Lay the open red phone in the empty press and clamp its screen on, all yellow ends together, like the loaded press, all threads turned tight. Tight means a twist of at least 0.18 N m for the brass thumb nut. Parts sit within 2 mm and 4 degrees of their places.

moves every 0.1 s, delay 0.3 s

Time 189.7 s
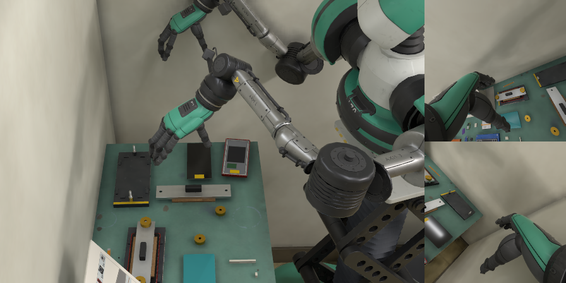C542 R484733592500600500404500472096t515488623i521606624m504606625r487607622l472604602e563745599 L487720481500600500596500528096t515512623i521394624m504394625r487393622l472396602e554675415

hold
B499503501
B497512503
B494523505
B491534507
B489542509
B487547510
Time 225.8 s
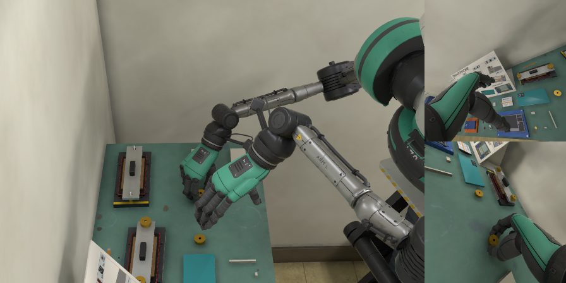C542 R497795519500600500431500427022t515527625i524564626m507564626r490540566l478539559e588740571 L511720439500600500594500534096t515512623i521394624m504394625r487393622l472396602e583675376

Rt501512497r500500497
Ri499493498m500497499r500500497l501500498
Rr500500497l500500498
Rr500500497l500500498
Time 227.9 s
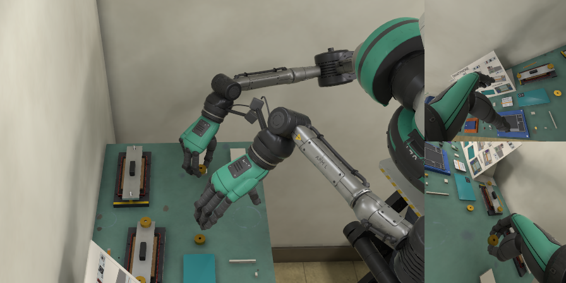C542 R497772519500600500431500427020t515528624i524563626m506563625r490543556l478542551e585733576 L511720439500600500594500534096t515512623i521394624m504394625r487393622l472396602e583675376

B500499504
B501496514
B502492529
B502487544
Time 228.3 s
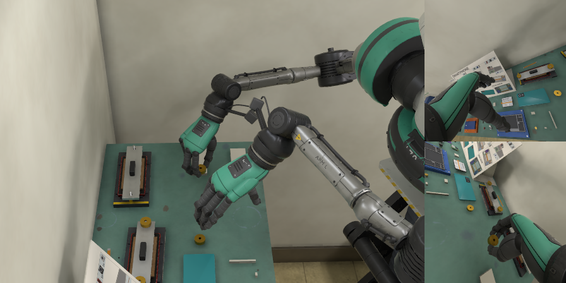C542 R497772519500600500431500427021t515528624i524564626m506564625r490543556l478542551e585733576 L511720439500600500594500534096t515512623i521394624m504394625r487393622l472396602e583675376

B503484557
B504481566
B504480571
B504480573
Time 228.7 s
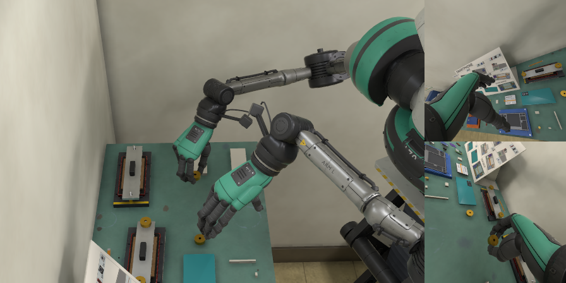C542 R492772511500600500437500422021t515528624i524564626m506564625r490543556l478542551e576733575 L513720432500600500591500542096t515512623i521394624m504394625r487393622l472396602e589675376

B505481571
B504482565
B503484555
B502488543
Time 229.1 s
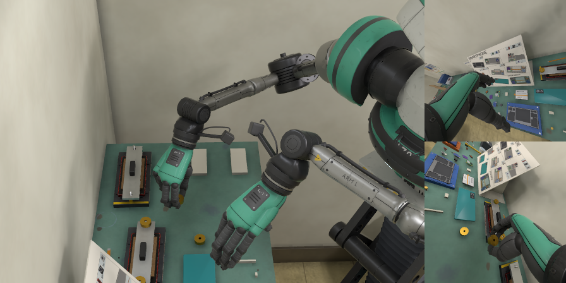C542 R482772490500600500454500411021t515528624i524564626m506564625r490543556l478542551e551733569 L518720417501600500581500559096t515512623i521394624m504394625r487393622l472396602e605675377

B502492529
B501496513
hold
hold
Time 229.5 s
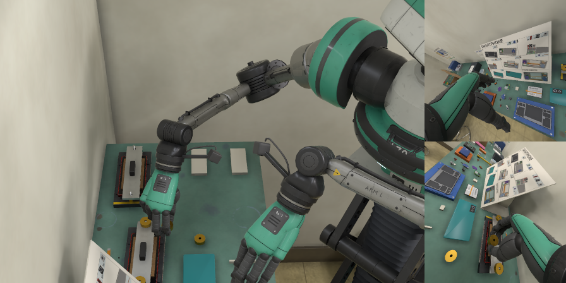C542 R477772470500600500469500405021t515528624i524564626m506564625r490543556l478542551e532733560 L525720405501600500570500572096t515512623i521394624m504394625r487393622l472396602e617675379

hold
hold
hold
R497495505500498500500t500509498i499493498m500497499
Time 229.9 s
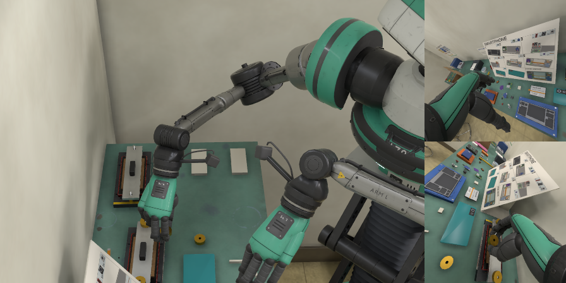C542 R477772468500600500472500404021t515528624i524564626m506564625r490543556l478542551e530733559 L526720403500600500568500573096t515512623i521394624m504394625r487393622l472396602e618675380

R494491512500496500500t501511497i499492498m500496498
R487495525500492500500t501512497
R480503538500488500500i499492498
R474508547500486500500
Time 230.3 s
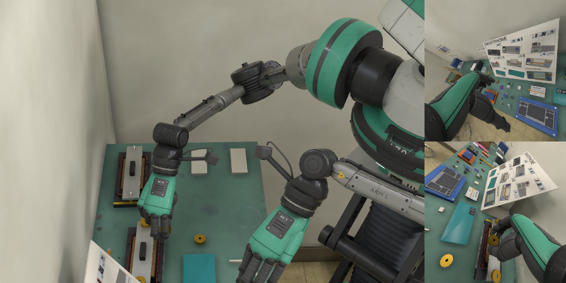C542 R476770469500600500473500404021t514528624i524563626m506564625r490543556l478542551e530733559 L526720403501600500568500573096t515512623i521394624m504394625r487393622l472396602e618675380

R471509551500484500500
R471510552501483500500t502513497i499491498m500496499
R471509552501483501500
R474509548501485501500t502515496i498491497m500495499
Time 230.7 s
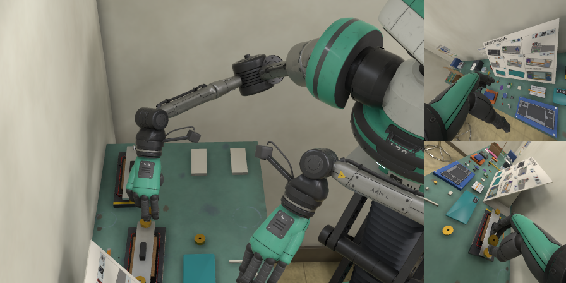C542 R467772486500600499490499400020t514528624i524563626m506563625r490543556l478542551e530729563 L526720403500600500568500573096t515512623i521394624m504394625r487393622l472396602e618675380

R477509542501486500500t502516495i498489496m500494498
R484511529501489500500t503517495
R491513516501493501500
R497510506501496501500t503514496i498491497m500495498
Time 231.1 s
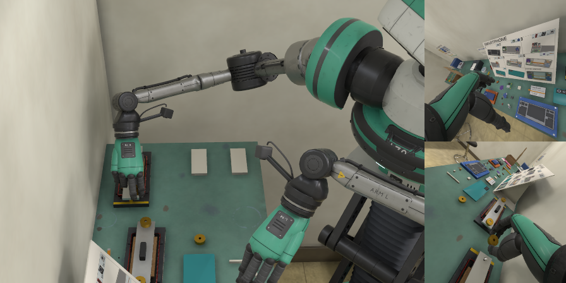C542 R456776506500600499514499401020t514529624i524563626m506563625r490543556l478542551e526726562 L526720403500600500568500573096t515512623i521394624m504394625r487393622l472396602e618675380

Rt502512497i498492497m500497498
hold
Rm500497499
Rt502512497
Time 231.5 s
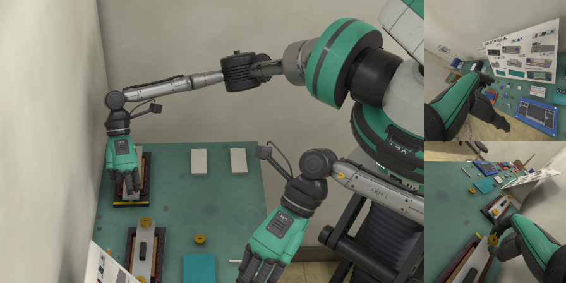C542 R452780513500600500523500403019t514529624i524563626m506563625r490543556l478542551e522724559 L526720403501600500568500573096t515512623i521394624m504394625r487393622l472396602e618675380

R499500502
R498501503
R498502501
R498502499
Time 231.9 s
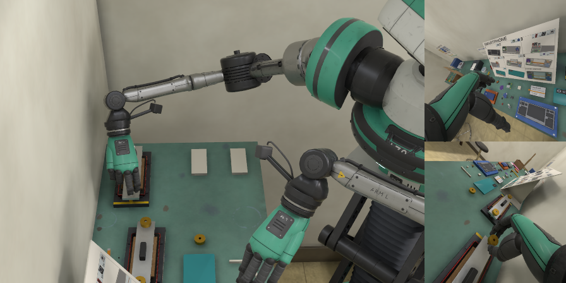C542 R452781513500600500523500403020t514529624i524563625m507564625r490543556l478542551e522724559 L526720403500600500568500573096t515512623i521394624m504394625r487393622l472396602e618675380

R498504497
R498505497
R499504498
R500504500
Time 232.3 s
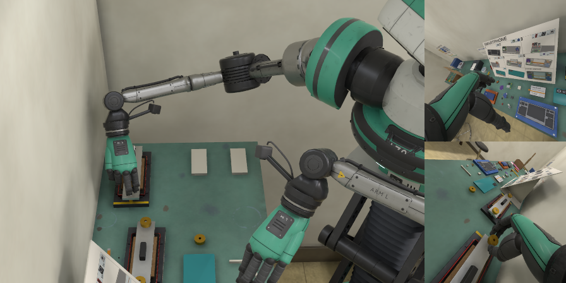C542 R451782513500600500523500403020t514529624i524563625m507564625r490543556l478542551e521724558 L526720403500600500568500573096t515512623i521394624m504394625r487393622l472396602e618675380

hold
hold
hold
R501502500t503511498
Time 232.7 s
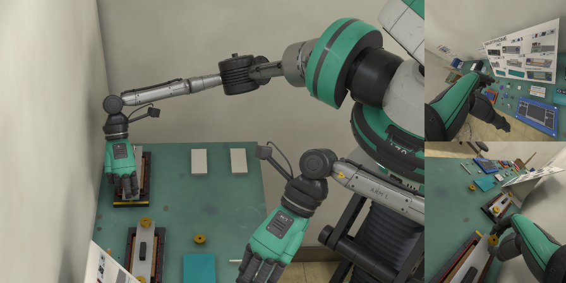C542 R451784512500600500523500403020t514529624i524563625m507564625r490543556l478542551e520725557 L526720403501600500568500573096t515512623i521394624m504394625r487393622l472396602e618675380

R501505500500504500500t503510498i498492498
R500504500500523499500m500497499
R500502499500543499500t502509497i499493498m500498499
R501499500499553500500t502511497i499492498
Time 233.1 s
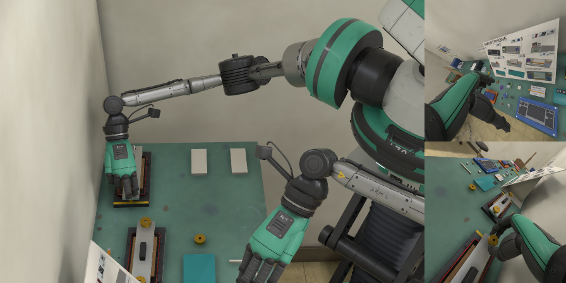C542 R451784512500600500523500403020t514528624i524563625m507563625r490543556l478542551e521725557 L526720403501600500568500573096t515512623i521394624m504394625r487393622l472396602e618675380

R502499500499554501500t502512497m500498499
R501499499499542501500t503513497m500496499
R500499499499521501500t504512497i498491497
R500499499
